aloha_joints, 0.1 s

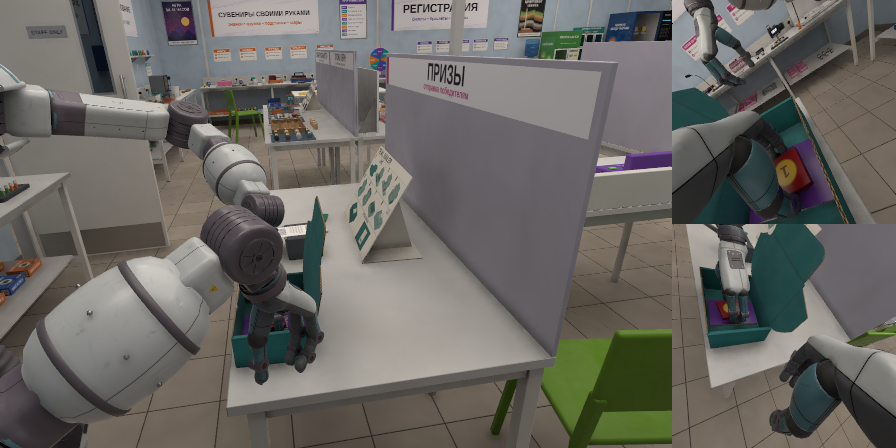R joints 52 44 -21 104 59 -92 -12, 673 -321 928, -19 -16 -97, 74 63 -25, 50, tips 21 23 153, 30 93 155, 6 93 155. L joints 98 34 -104 96 95 -36 -32, 653 -23 816, 1 0 -100, -9 100 0, 69, tips 22 -12 153, 30 -102 155, 5 -101 154. Torso joints 494. Base. Camera 690 -870 1400, 14 91 -39, 99 -17 -3
[1.712, 0.601, -1.821, 1.672, 1.666, -0.623, -0.556, 0.58, 0.022, -0.012, 0.153, 0.030, -0.102, 0.155, 0.005, -0.101, 0.154, 0.907, 0.771, -0.369, 1.810, 1.034, -1.602, -0.213, 0.42, 0.021, 0.023, 0.153, 0.030, 0.093, 0.155, 0.006, 0.093, 0.155, 0.494, 0.000, 0.000, 0.000]

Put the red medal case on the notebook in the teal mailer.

[1.758, 0.626, -1.812, 1.732, 1.649, -0.647, -0.508, 0.66, 0.022, -0.007, 0.153, 0.030, -0.108, 0.155, 0.005, -0.108, 0.154, 0.905, 0.772, -0.369, 1.813, 1.035, -1.602, -0.212, 0.42, 0.021, 0.023, 0.153, 0.030, 0.093, 0.155, 0.006, 0.093, 0.155, 0.494, 0.000, 0.000, 0.000]
